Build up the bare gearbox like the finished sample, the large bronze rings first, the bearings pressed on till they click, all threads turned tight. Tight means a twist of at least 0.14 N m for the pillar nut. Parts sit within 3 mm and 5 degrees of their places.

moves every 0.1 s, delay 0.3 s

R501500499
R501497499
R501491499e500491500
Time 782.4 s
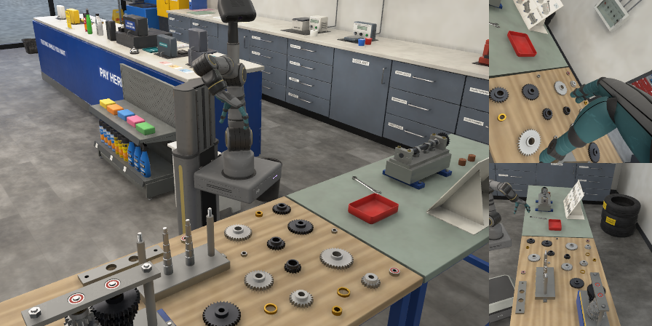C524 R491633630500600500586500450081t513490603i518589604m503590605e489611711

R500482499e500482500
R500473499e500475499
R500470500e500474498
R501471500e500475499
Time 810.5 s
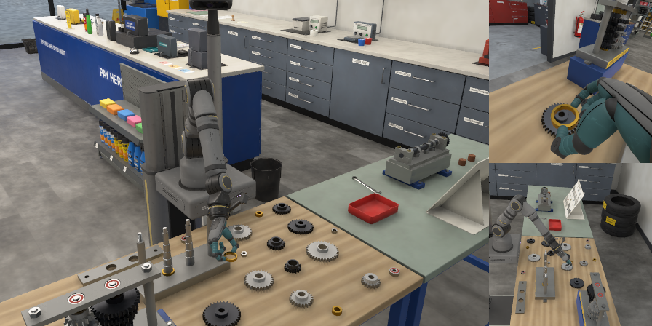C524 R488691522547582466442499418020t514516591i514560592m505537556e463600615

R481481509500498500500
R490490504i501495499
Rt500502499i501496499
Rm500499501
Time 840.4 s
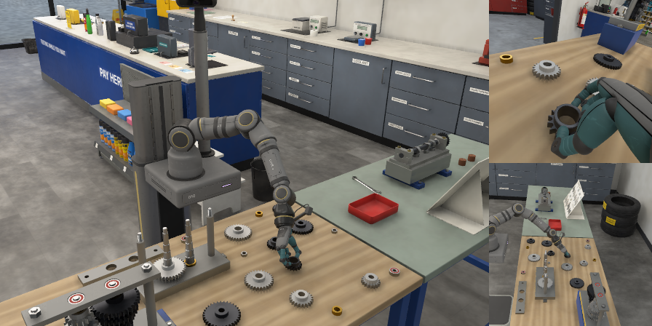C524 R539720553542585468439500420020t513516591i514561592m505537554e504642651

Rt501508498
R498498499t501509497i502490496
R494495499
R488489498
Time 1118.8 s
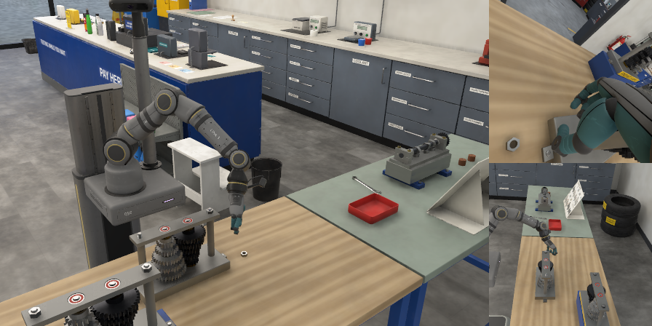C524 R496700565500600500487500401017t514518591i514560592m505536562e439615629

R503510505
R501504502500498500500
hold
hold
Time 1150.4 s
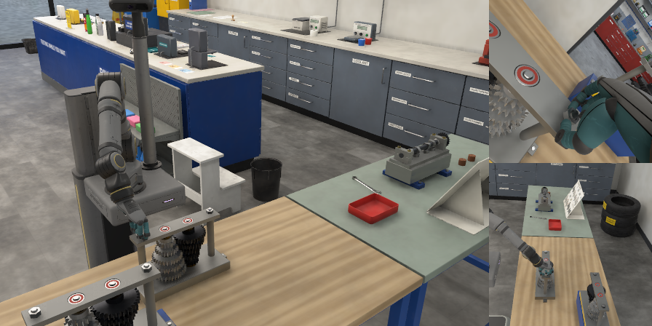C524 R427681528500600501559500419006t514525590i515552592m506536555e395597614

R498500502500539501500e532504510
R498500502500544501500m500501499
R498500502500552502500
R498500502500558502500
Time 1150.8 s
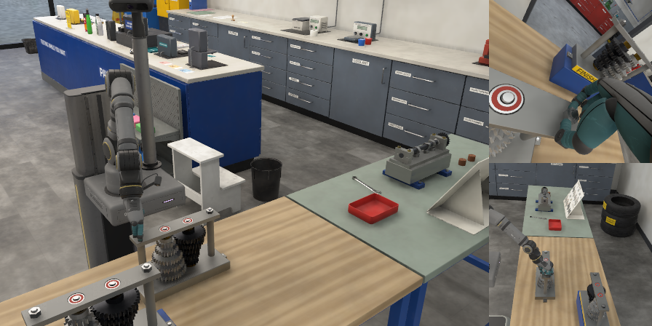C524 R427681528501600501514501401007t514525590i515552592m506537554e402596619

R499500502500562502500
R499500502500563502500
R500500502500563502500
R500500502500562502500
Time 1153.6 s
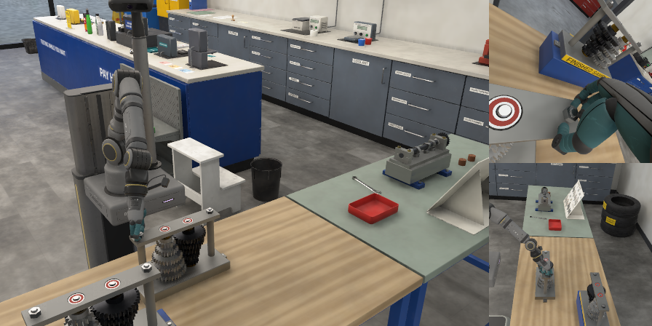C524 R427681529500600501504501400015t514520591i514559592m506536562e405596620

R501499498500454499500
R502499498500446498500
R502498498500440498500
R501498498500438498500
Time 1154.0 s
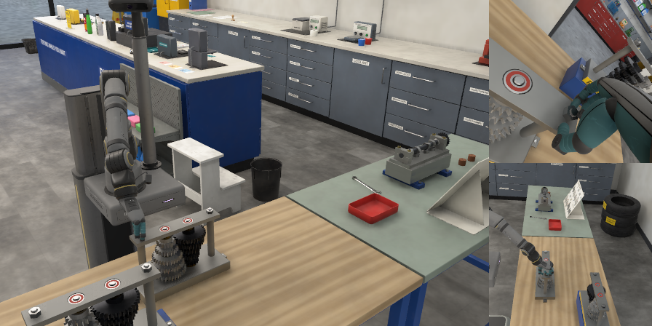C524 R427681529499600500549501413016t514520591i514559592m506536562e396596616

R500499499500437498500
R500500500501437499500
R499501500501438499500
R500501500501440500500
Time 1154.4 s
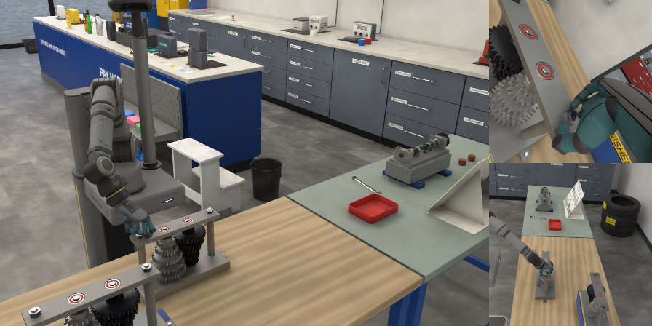C524 R427680528499600500594501465016t514520591i514559592m506536562e392601605

R499501500500448500500
R500500500500459500500
R500500500500476500500
hold
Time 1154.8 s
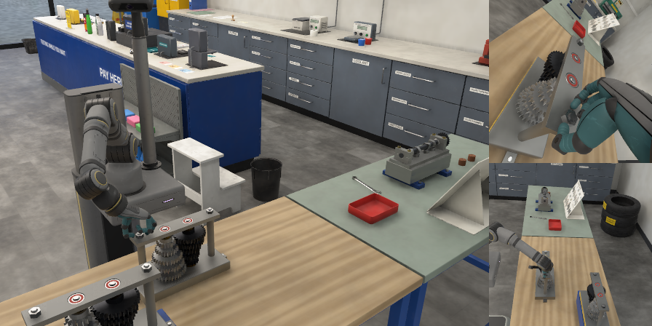C524 R427681528500600500591500542016t514520591i514559592m506536562e392613589

hold
hold
R500501500t500503500i500497500
R500502500t500505500i500495500
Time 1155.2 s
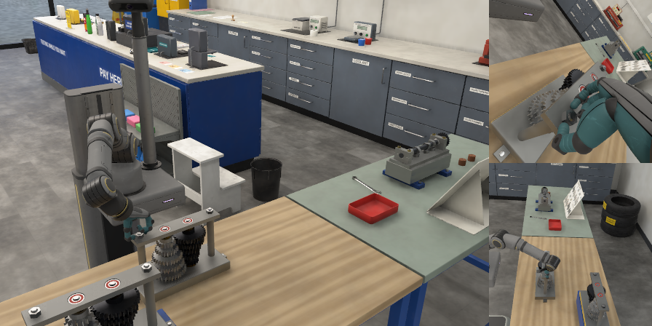C524 R427681528500600500569500572016t514520591i514559592m506536562e395621582

Ri500495500
R500501500500501500500i501495500
Ri501495500
R500500500500502500500t500497500i501495500
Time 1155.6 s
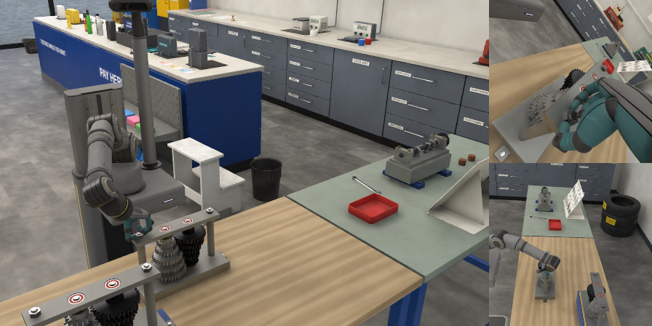C524 R427681528500600500569500572011t514523591i514556592m506536562e395621582

R500500500501512500500t500499499i500499499
R500500500501525500500t500502498i500498498m500500499
R499500499500541500500t501505497i501496497m500500497
R499500500500552500500t501505498i501495498e494463534
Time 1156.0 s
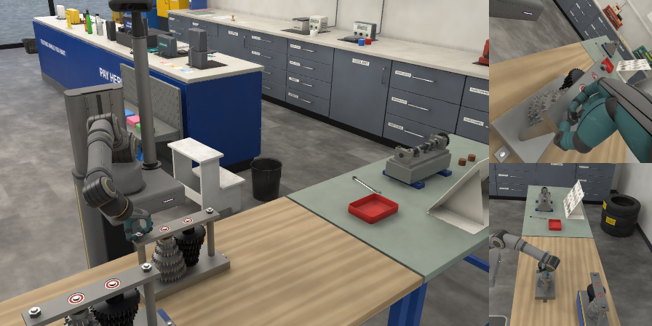C524 R427681528500600500571500571009t514522591i515552592m506536562e395621583

R499499500500559500500t501505499i501494498m500500497
R499499500500561500500m500500497
R499499500500562500500
R499500501500562500500t501505498m500500497
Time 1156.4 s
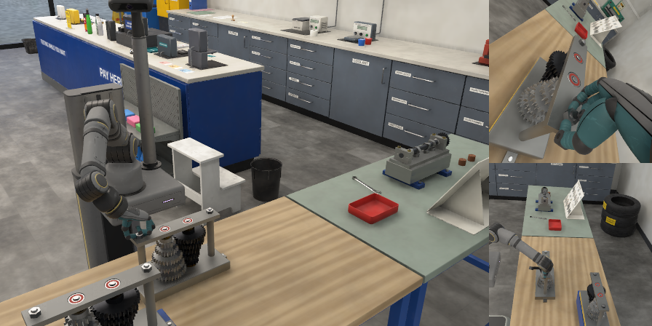C524 R427682528500600500596500526007t514524590i515552591m506536560e392612590

R499500501500562500500
R498500501500561501500
R498500501500554501500m500500498
R498500501499545500500
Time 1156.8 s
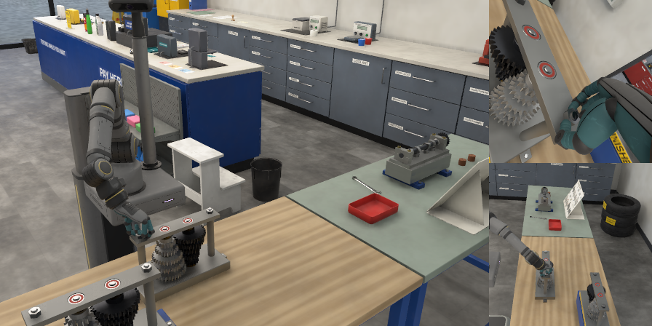C524 R427682528500600500587500452007t514525590i515552591m506536556e393601605

R498501501499539500500
R499501501500538500500t501503499m500501499
R499501501500538500500m500501499
R498501501500539501500
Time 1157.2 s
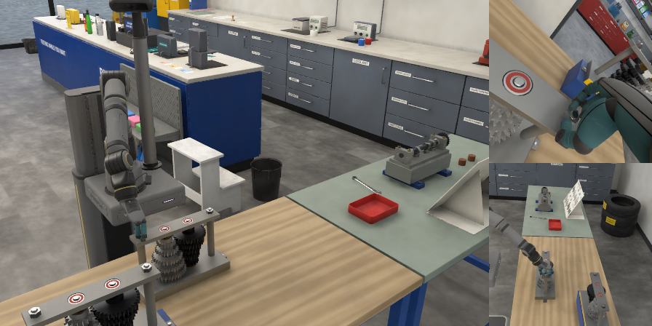C524 R427681528500600501540500409006t514526590i515553591m506536554e397596616

R498501501500543501500m500501499
R498500501500551502500
R498500501500558502500
R498500501500562502500e555531493
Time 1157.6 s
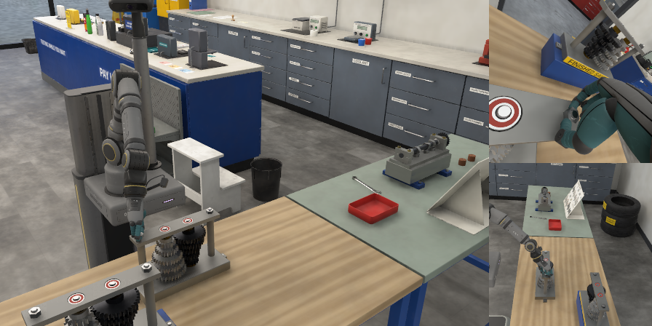C524 R427682528502600501494501400007t514526590i515553591m506537553e405597620

R499500502500562502500
R500500502500562502500
R500500502500562501500
R500500502501562501500
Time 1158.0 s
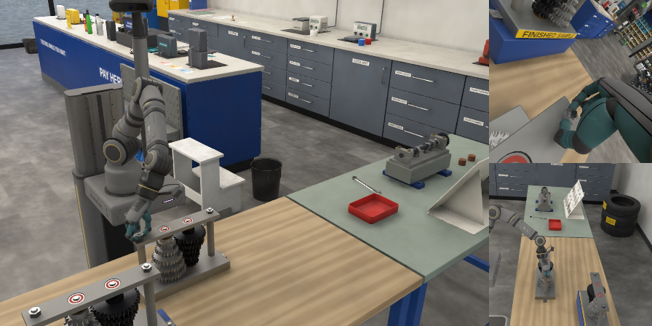C524 R427682528502600500431501428008t515525590i515552591m506538553e421603620

R500500501501556500500
R501501501501547500500
R500500501501532500500t500502499i501497499
R500499501501517500500t501500500i500500501
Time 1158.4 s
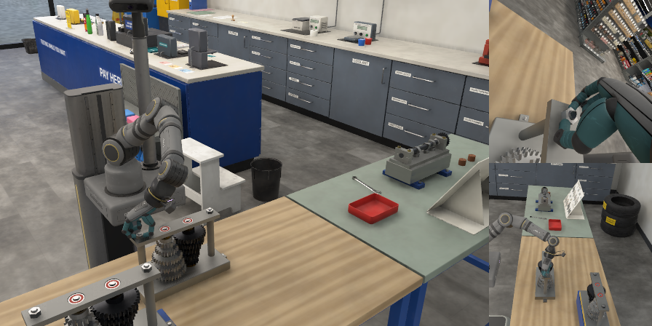C524 R427681528501600499400501497008t515524591i515551591m506538553e434618609

Rt500499500i500501500
R500498501t500498500i500502500
R500498501500493500500t499497500i499503500
R500498500500482500500t499497500i499503500
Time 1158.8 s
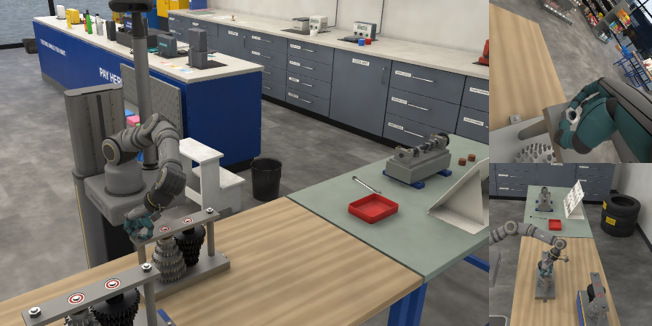C524 R427681528500600500406500534008t516524591i516552592m506538553e433628598

R499499500500467500500t499496500i499506500m500499504
R499499500499453500500t499498500m500498506
R499499500499443500500m500498506
R500499500499439500500m500500506
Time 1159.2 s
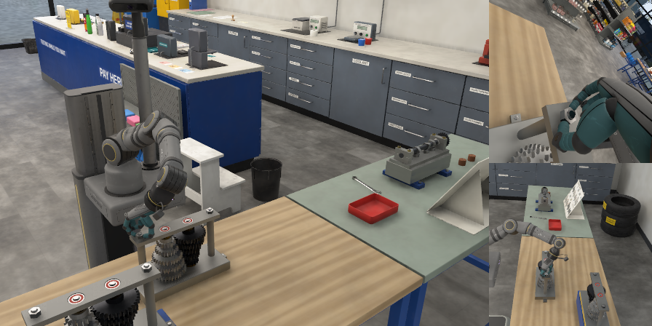C524 R427681528501600500402500522013t515521591i515555592m506538553e433626599

R500500500500437500500
R500500500500437500500
R500500500500437500500
R500500500499438500500m500500501
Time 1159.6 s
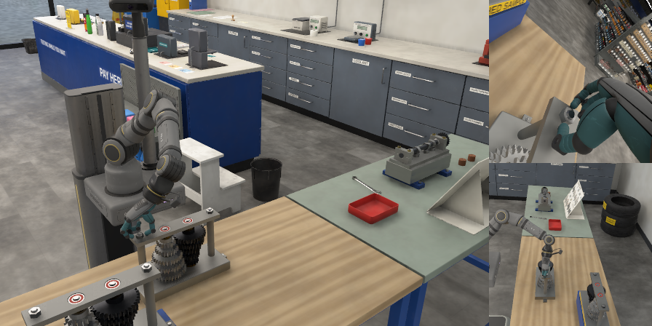C524 R427681528501600500410501456016t514519591i514560592m506536560e432613614

R500501500499442500500
R500500499499449499500
R500499499500456499500i499500500
R500499499500460499500
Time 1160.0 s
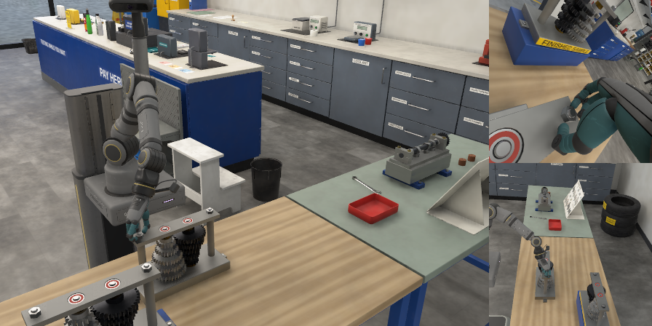C524 R427681529500600501468501405016t514519591i514560592m506537562e417600621

R499499499500461500500
R499499498499462499500
R500499498500460499500
R501499498500453498500
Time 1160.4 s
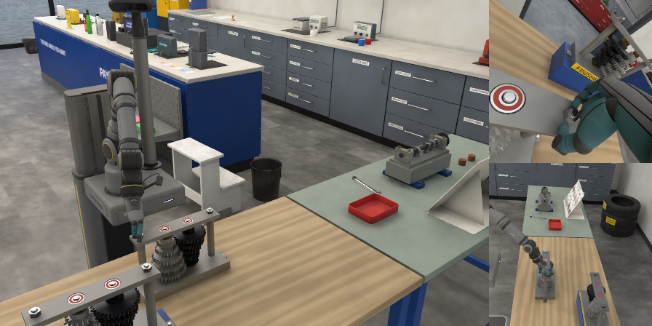C524 R427681529500600501523501403016t514519591i514559591m506537562e402596620

R502499498500445498500
R502499498500440498500
R501499499500438498500
R500499499500437498500
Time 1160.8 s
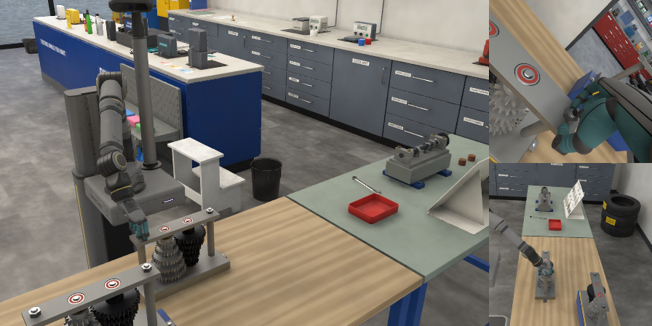C524 R427681529499600500569501427016t514519591i514560591m506537562e395597614

R499499499501437499500
R500500500501438499500
R500500500501441500500
R499500500501449500500
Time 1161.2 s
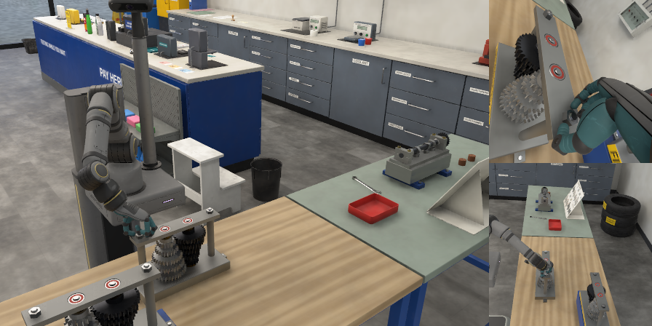C524 R427681528500600499600500496016t514519591i514560591m506537562e392604601

R499500500500461500500
R500501500500477500500
hold
hold
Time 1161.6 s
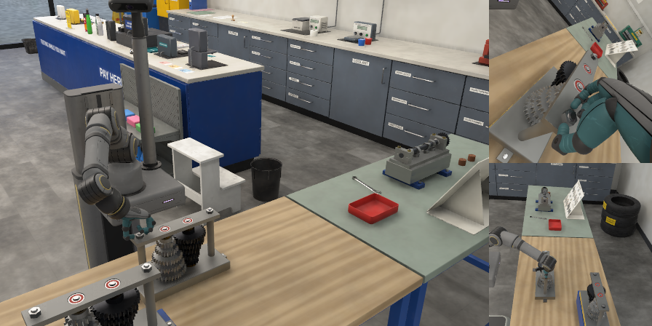C524 R427681528500600500579500562016t514519591i514560591m506537562e393617586

hold
R500501500500499500500t500504500i500497500
R500502500500498500500t501505500i501495500
hold
Ri500495500
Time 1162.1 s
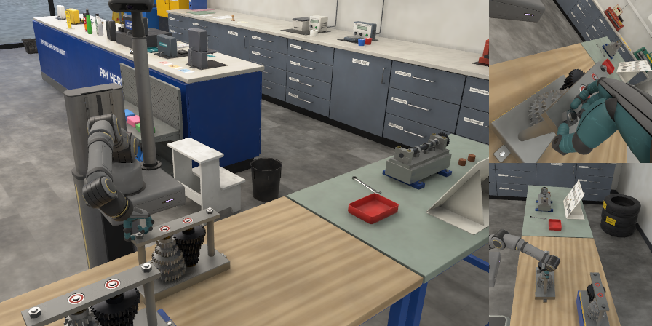C524 R427681528500600500569500572016t514519591i514560591m506537562e395622582

Rt500502500i500495501
R500501500500502500500t499497500
R500501500501512500500t500498499i500499500
R499501499500525500500t500501499i500499499m500500499
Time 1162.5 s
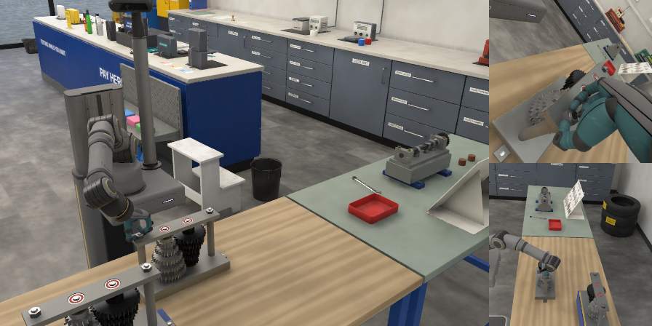C524 R427681528500600500568500573010t515523591i515555591m506537562e395622582

R499501499500541500500t501505498i501497498m500500497
R499500499500553500500t501506498i501496498
R499500500501560500500i501495498m500500497
R499500500501563500500t500505498i500494498m500500497
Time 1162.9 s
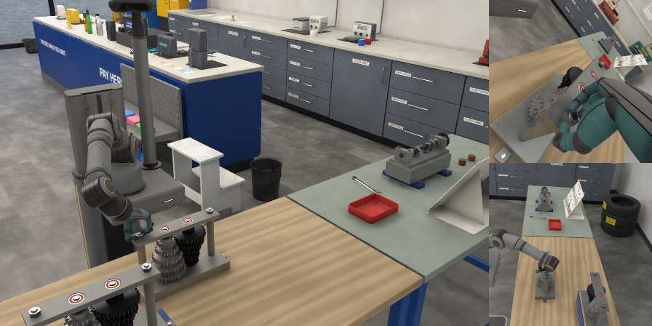C524 R427682528500600500577500564010t514522590i515552591m506537562e394620584

R499500500500563500500
R498500500500563500500i501494498m500500497
R498501501500563500500
R497501501500561501500
